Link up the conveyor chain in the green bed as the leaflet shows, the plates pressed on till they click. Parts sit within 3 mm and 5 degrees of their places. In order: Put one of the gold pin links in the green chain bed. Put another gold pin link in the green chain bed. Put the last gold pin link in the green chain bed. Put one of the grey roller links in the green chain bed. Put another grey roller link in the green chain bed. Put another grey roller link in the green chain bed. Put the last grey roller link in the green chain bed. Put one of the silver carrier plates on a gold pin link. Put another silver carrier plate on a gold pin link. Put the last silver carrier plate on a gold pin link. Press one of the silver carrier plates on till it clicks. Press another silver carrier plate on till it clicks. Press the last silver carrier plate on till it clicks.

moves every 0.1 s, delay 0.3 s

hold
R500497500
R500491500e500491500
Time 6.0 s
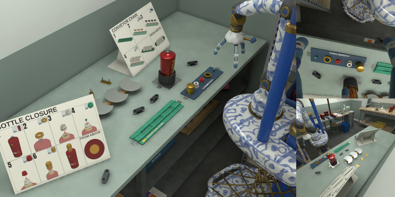C540 R603753635499600501418500443142t500418647i571541647m429541647e637658568

R500485500e500483501
R500484500e499481501
R500489500e499488500
hold
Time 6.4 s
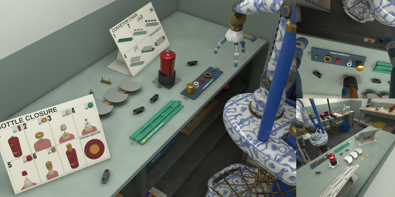C540 R603750635499600501418500443142t500418647i571541647m429541647e637657568

hold
hold
hold
hold
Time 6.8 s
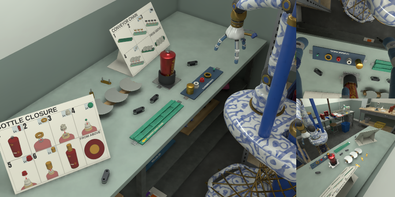C540 R603747634499600501418500443142t500418647i571541647m429541647e637651568

B504505506
B512515516
B521526527
B528535537
B533542545
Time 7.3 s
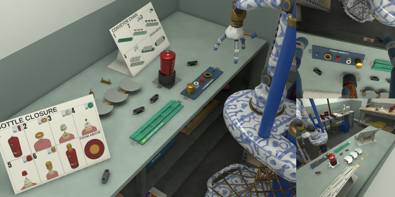C540 R601746634499600501418500442142t500418647i571541647m429541647e636651568

B536547550
B539550553
B539551554
B538549552
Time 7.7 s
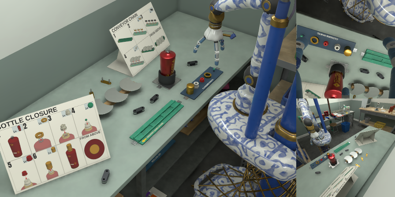C540 R572747630499600501425500434142t500418647i571541647m429541647e617651568

B534544546
B529536539
B522527529
B513517518
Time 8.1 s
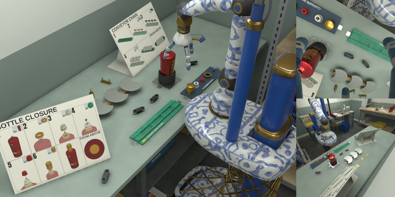C540 R535747618499600501436500423142t500418647i571541647m429541647e590651564

hold
hold
hold
hold
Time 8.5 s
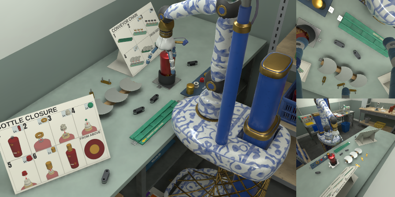C540 R518747611500600501442500418142t500418647i571541647m429541647e574651560

hold
hold
hold
R500500500
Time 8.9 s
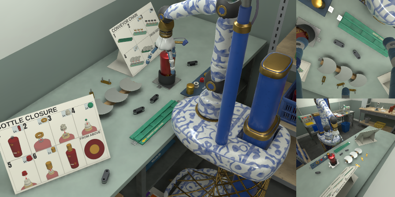C540 R518747611499600500442500418142t500418647i571541647m429541647e573651560

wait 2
R496501502500504500500t500504500i497498500m503498500
R492504504500510500500t500509500i492495500m508495500
R487507508500516500500t500512500i490494500m510494500
R483508510500521500500t500510500i491495500m509495500
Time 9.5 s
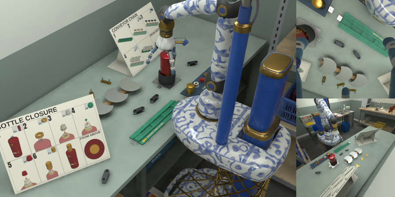C540 R518747611499600500442500419142t500418647i571541647m429541647e574651560

R479510512500526500500t500507500i491495500m509495500
R476511514500530500500t500506500i491495500m509495500
R475512515500531500500t500505500i491495500m509495500
R475512514501531501500t500506500i491495500m509495500
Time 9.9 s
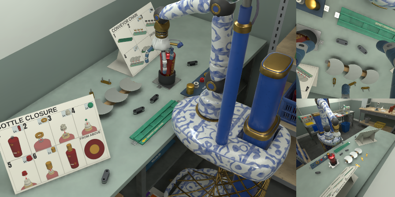C540 R512750615500600500423500436122t500431647i560534647m440534647e568652564

R475513514501532501500t500507500i491495500m509495500
R476513514500532501500t500508500i491495500m509495500
R476513515500531500500t500508500i490494500m510494500
R476512515501531500500t500508500i490494500m510494500
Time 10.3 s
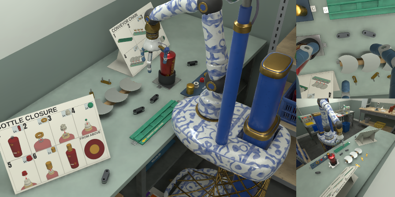C540 R502755621500600500403500476101t500438647i549528647m451528647e558654572

R475512514501531501500t500508500i490494500m510494500
R475513514501532501500t500508500i489494500m511494500
R475513514500532501500t500510500i489494500m511494500
R476513514500531500500t500512500i489493500m511493500
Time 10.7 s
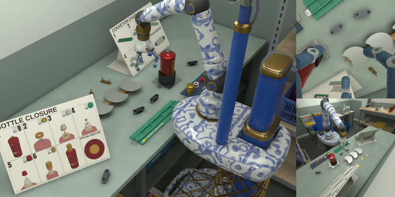C540 R492760627500600500402500521077t500448647i538522647m462522647e547658579

R476513514500531500500t500512500i489493500m511493500
R476513515501531501500t500513499i490494499m510494499
R475513514501531501500t500513499i494497499m506497499
R476514514501531500500t500513500i496498500m504498500
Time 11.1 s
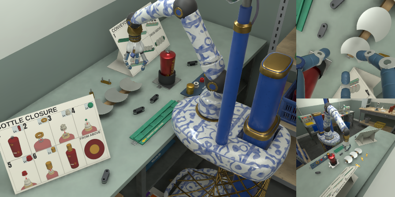C540 R481766633500600499422501563050t500461647i525515647m475515647e536664584

R476514514501531500500t500504500i498499499m502499499
R476514514501531501500t500502499i493496498m507496498
R476514514501531501500t500502500i499499500m501500500
R476514514501532500500t500503499i498499499m502499499
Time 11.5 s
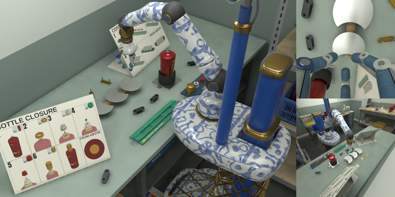C540 R471771639501600500458501591028t500476647i518510647m482510647e525672588

R476514514500531500500t500507498i495497497m505497497
R477515515500531501500t500501501i502501501m498501501
R477516515501531501500t500500501i499500500m500500501
R477516514501532501500t500503499i496498499m504498499
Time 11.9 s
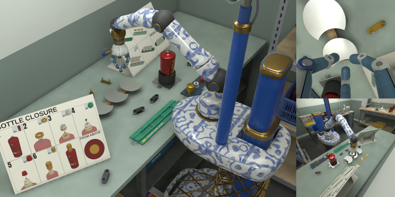C540 R461777644501600500502500600021t500478646i515508646m485509646e515683591

R477516513501532500500t500501499i501501500m499500500
R478517513501531500500t500501500i503502501m497502501
R480518512501529501500i505503502
R484517511501525501500t500499501
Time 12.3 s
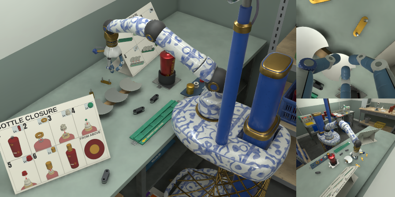C540 R451784650500600499546500589015t500482645i512507645m488507645e507696595

R489514508501520501500
R493511504500515501500
R497506502500508501500
hold
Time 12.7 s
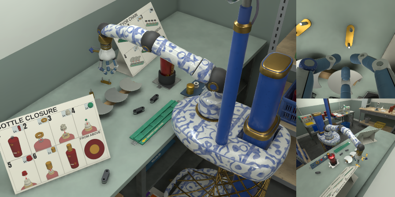C540 R443791655501600500577500564022t500481646i516509646m484509646e503712601

hold
hold
hold
R501505503500499500500
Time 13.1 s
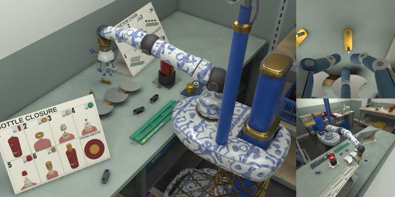C540 R442793655500600500583500556022t500481646i516509646m484510647e502717602

R502511504500498500500
R503519504500497500500
R502525503500497500500
R501525502500498500500
R500521501
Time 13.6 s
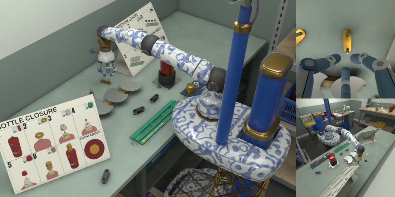C540 R442795656500600500582500557022t500481646i516509646m484510647e502719603

R500514500
R500509500
hold
hold
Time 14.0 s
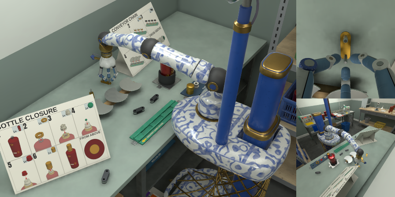C540 R443805657500600500580500559022t500481646i516509646m484510647e502725604

hold
hold
Rt500504500i496498500m504497500
hold
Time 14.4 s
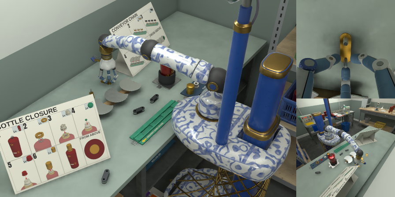C540 R443808657500600500581500559022t500481646i516509646m484510647e502726605

Rt500504500i496498500m504497500
Rt500504500i496497500m505497500
Rt500504500i496497500m505498500
Rt500504500i496497500m505498500
Rt500504500i495497500m505497500
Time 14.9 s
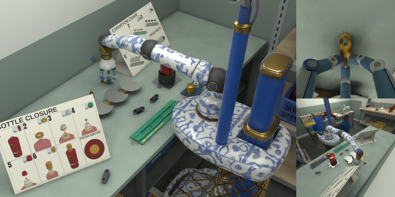C540 R443808657500600500581500559014t500485646i513508647m487507647e502726605

Rt500504501i497499500m501499500
Rt500501499i497498498m504498498
Rt500504497i493496495m508496495
Rt500507495i489494493m512493492
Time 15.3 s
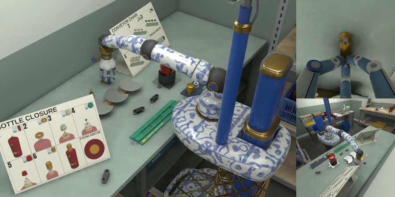C540 R443807657500600500581500559006t500489647i509505647m491505648e502726605

Rt500508495i489494493
R501497500t500508496
R501492500
R502485497
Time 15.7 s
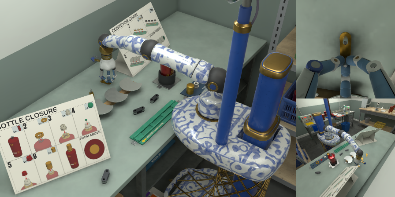C540 R443808657500600500581500559004t500490646i508504646m492504646e502726605

R507478492
R514472483
R522470471
R526472462
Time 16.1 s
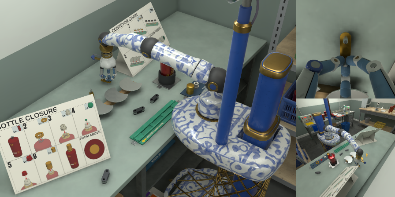C540 R444804657500600500581500559003t500489646i508504646m492504646e502723604

R528476456500499499500e510446459
R528482453
R527487451500498499500
R527492451500492499500
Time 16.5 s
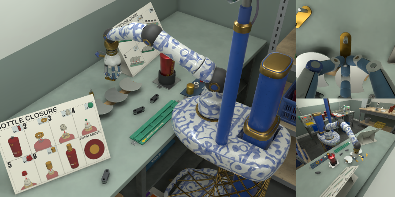C540 R453792644499600500581501559003t500489646i508504646m492504646e504700592

R527495450499482498500
R526499450499474498500
R525502450499471499500
R526504450500470499500
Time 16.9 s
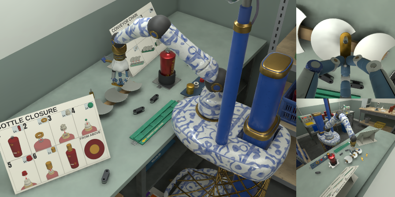C540 R464788624499600501575501566003t500489646i508504646m492504646e511681577

R527505451500470499500
R527507451499470499500
R528509452499471499500
R530511453499471499500
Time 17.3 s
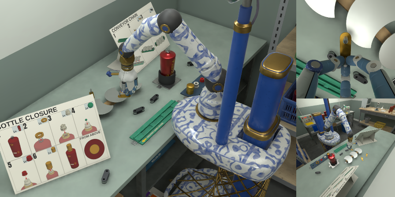C540 R475789603499600501543499591003t500489646i508504646m492504646e520670568

R531512455499471499500
R531511460499472499500
R530511464500474500500
R527510471500479500500
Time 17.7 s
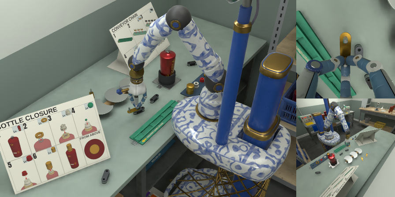C540 R487793583500600500501500600003t500489646i508504646m492504646e528664563

R522508479499484500500i490494494m510494494
R514504488499490499500
hold
R501500499
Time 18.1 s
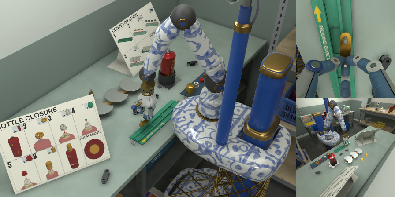C540 R498798569499600501467499594003t500489646i508504646m492504646e532662559

hold
hold
R500506499
R499513499
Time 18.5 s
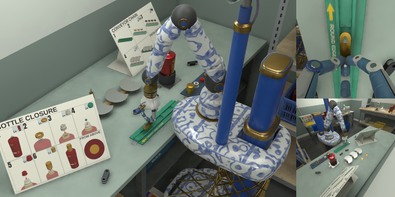C540 R501799567500600500461500592003t500489646i508504646m492504646e533661559

R499514499500499500500
R500511500
R500507500
R500505500
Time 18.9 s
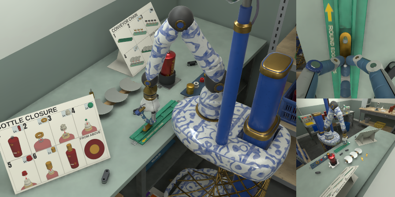C540 R500802567501600500461500592003t500489646i508504646m492504646e530663559

R499502499
R499501498
R498500498
R498500498
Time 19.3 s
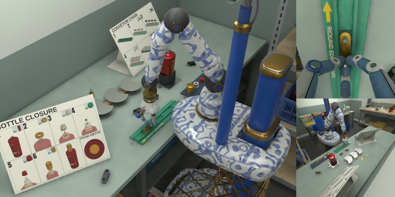C540 R500805567500600500461500592003t500489646i508504646m492504646e526665560

R499502499t500509495m509494494
R500503500
R500502500
hold
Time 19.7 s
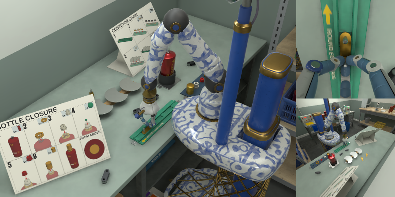C540 R500806566500600500461500592003t500490646i508504646m492504646e525666560

hold
Rt500504498i495497497m505497497
Rt500499500i500499500m501500500
Ri501500500m499500500
Rt500498500i501501500m499501500
Rt500498500i502501500m498501500
Rt500497500i503501500m498501500
Rt500494500i506504500m493504499
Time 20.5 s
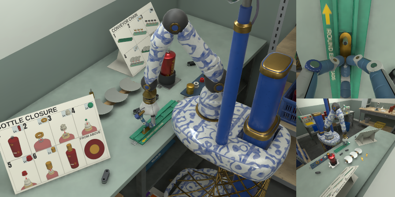C540 R500806566500600500461500592007t500488646i510505646m490506647e525666560

Rm494503500
Ri504503500
hold
R500496500t500499501
R500488500
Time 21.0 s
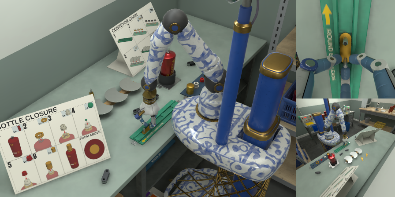C540 R500806566500600500461500592019t500482646i515509646m485509646e525666560

R496480504500499501500i501500500
R488475511500496501500
R476477520500492501500
R464483529501488500500
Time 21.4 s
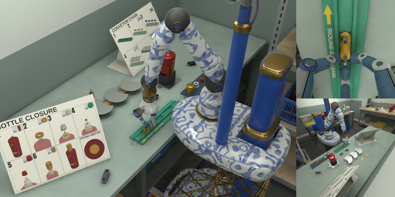C540 R500803566500600500460500592022t500481647i516509646m484509647e527665559

R457489536501486501500
R455493538501486501500
R455494538501487502500
R455495537501487502500
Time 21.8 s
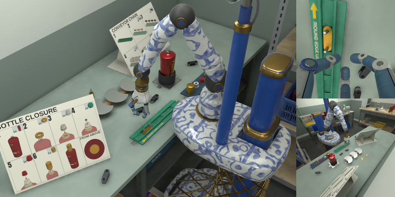C540 R488794576499600501449499586022t500481647i517509646m484509647e531662562

R455496537501486502500
R455498537501486502500
R455499537502487502500
R455499537502487502500
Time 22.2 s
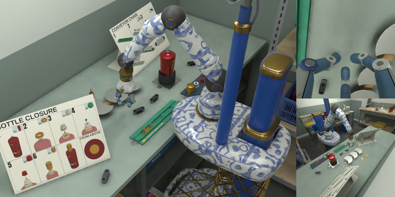C540 R469792591497600501433497574022t500481647i517509646m484509647e524668571

R455500537502486502500
R455501537502486502500
R455502537502487502500
R455503538502487502500
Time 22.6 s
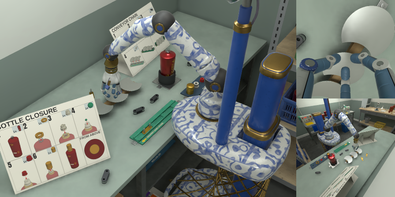C540 R451791607496600502420495559022t500481647i517509646m484509647e514678580

R456505535502487503500
R459507532502488503500
R467509526502490502500
R477512519501492501500
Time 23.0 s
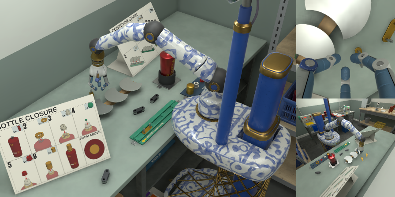C540 R432792623494600503410493543022t500481647i517509646m484509647e505694589

R486511511501495502500
hold
hold
hold
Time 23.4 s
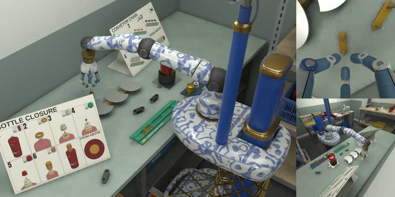C540 R420796633492600504405491530022t500481647i517509646m484509647e498719596

R499500500500500500500
hold
hold
hold
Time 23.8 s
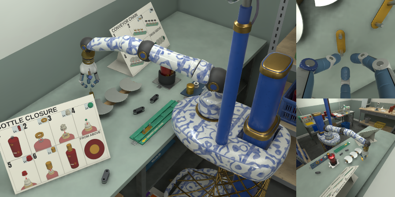C540 R419796634491599504405490529022t500481647i517509646m484509647e498722596

R502507502500498500500
R504515505500497499500
R503521505500497499500
R502523502500497499500
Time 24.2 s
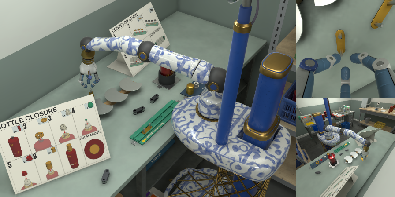C540 R419797634491599504405490529022t500481647i517509646m484509647e498723596

R501519500
R500512500
R499505501
R500502500
